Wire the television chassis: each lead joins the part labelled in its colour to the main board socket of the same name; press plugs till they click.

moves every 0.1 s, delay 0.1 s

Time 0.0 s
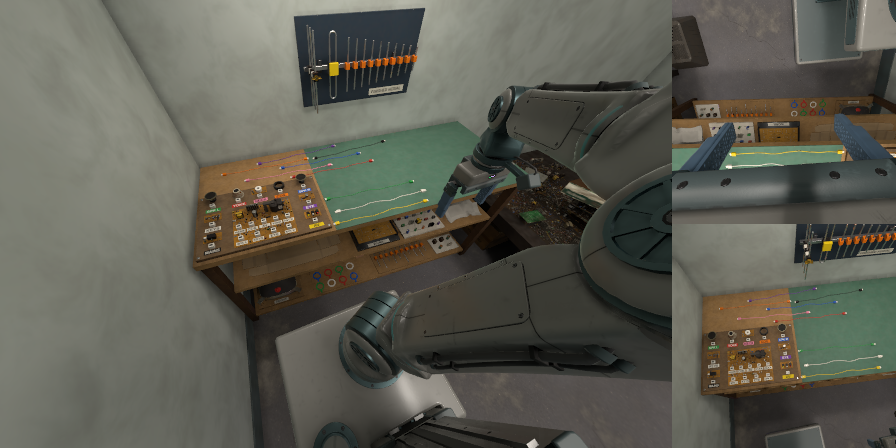C551 R576601345500600499408500462110e552522263

hold
B501500497
B503500488
B507500475
B511500461
R501500500 B515499450
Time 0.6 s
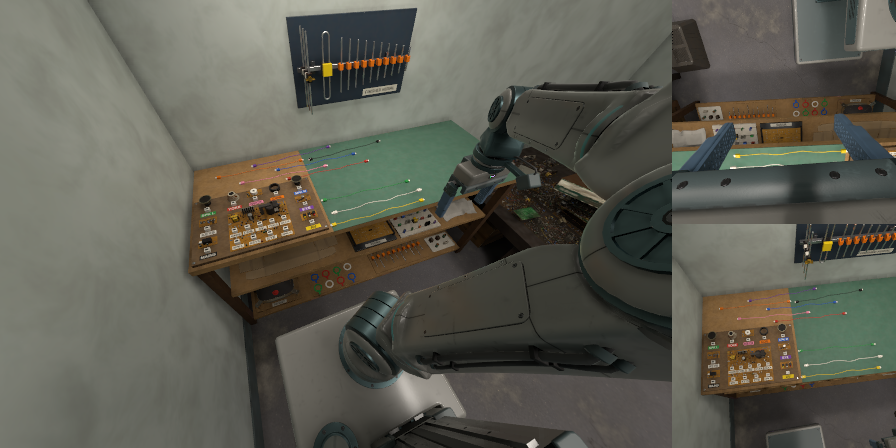C551 R576601345500600499408500462110e552522263

B518499440
B521499431
B522498425
B524498419
B525498416
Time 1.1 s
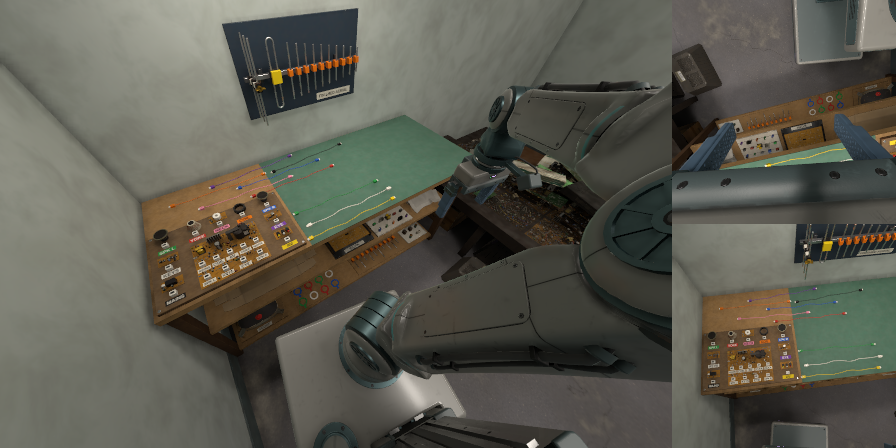C551 R577601345500600499408500462110e552522263

B525498416
R500500500 B525498416
B524498419
B523498424
B521498431
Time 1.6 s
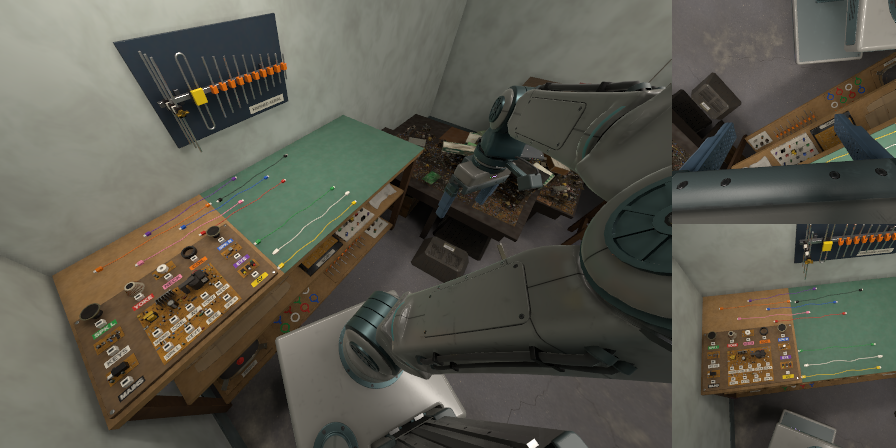C551 R577601344500600499408500462110e552522263

R500500500 B518499439
B515499449
B512499460
R500500500 B509499472
B504499485
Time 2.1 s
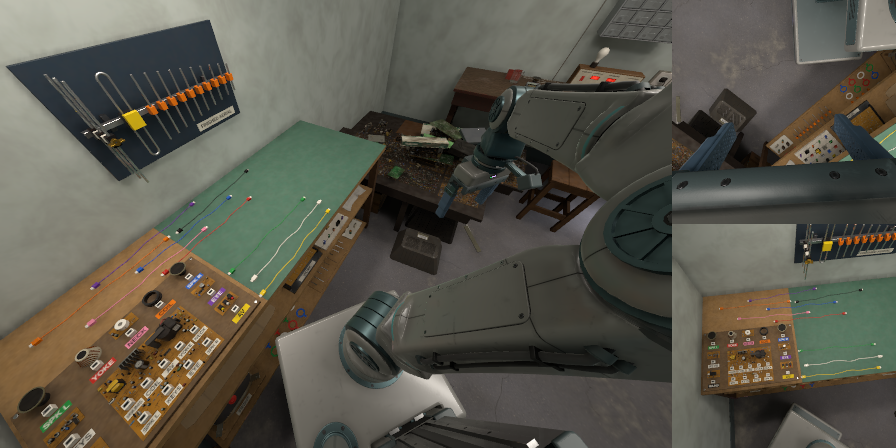C551 R577601345500600499408500462110e552522263

R499500500 B502499498
B504499511
B510500525
R499500502 B516500541
B522501554
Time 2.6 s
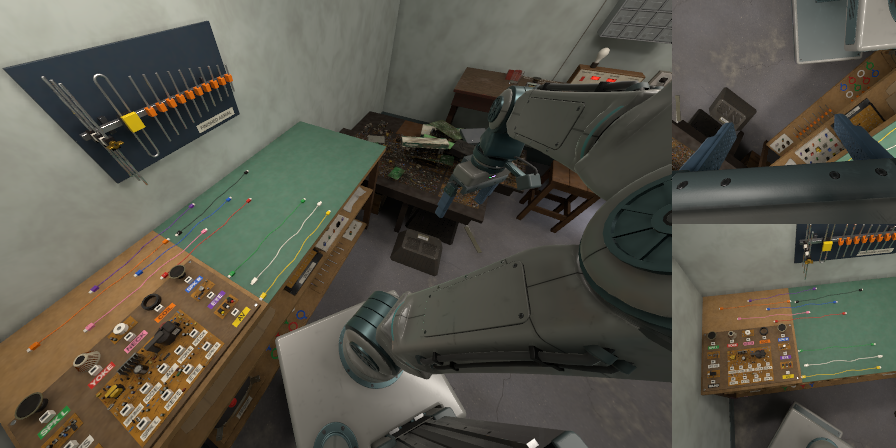C551 R576601345500600499408500462110e552522263

R499500501 B526501564
B530502573
B532502581
R499500500 B534503587
B535503588
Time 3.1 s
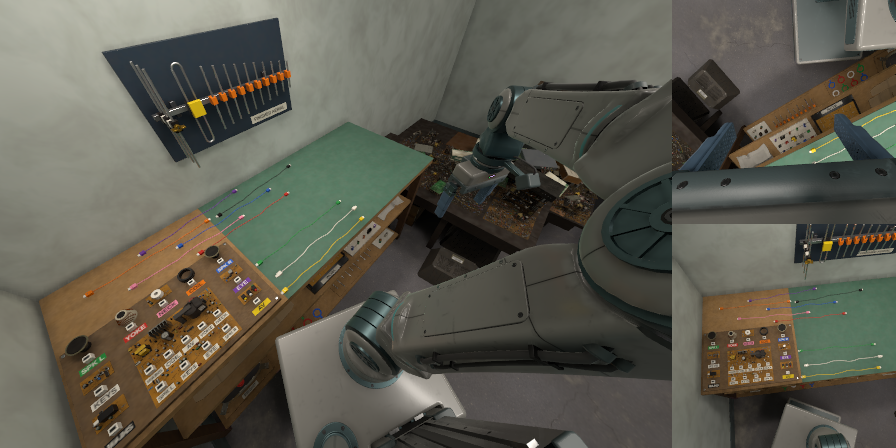C551 R576601345500600499408500462110e552522263

B535503588
B534503583
B532503579
B529502571
B525502561
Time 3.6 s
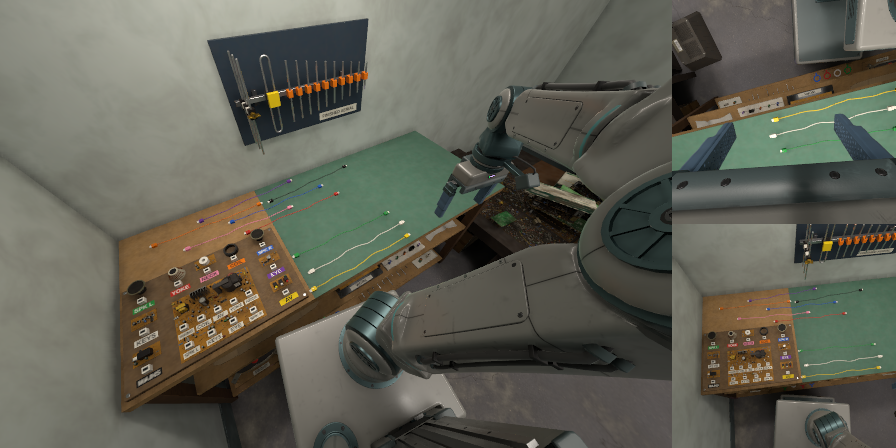C551 R576601345500600499408500462110e552522263

B520502550
B515501538
R501500499 B510501523
hold
hold
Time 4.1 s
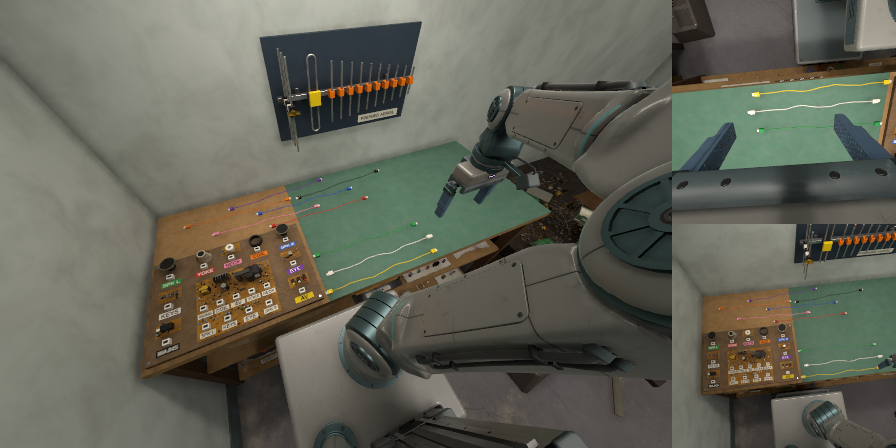C551 R576601345500600499408500462110e552522263

hold
hold
hold
hold
hold
R495502503499498499460 B500500500
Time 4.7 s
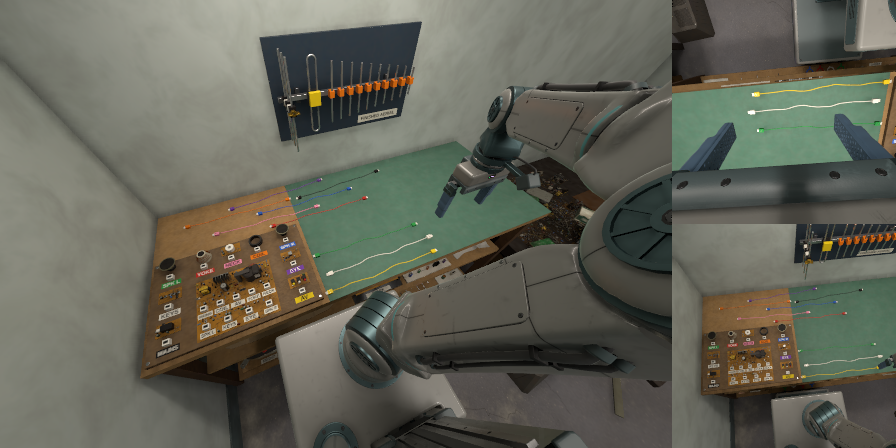C551 R576601345500600499408500462110e552522263

R489505506498496497460
R479510513497493495460
R471513518496490493460
R462517523494487492469
R458519525494485492500
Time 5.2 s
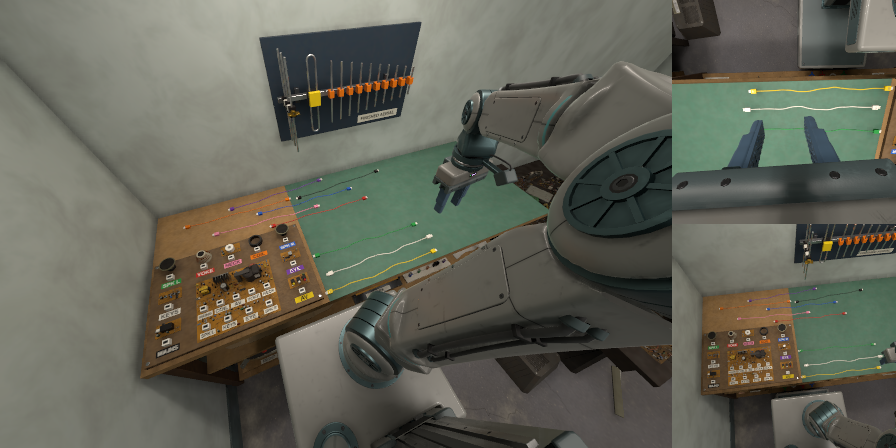C551 R567605350508600495413504452028e544519273

R456520526494485492500
R456519525494485492500
R456519526494485492500
R456520527494485493500
R457521526495485494500
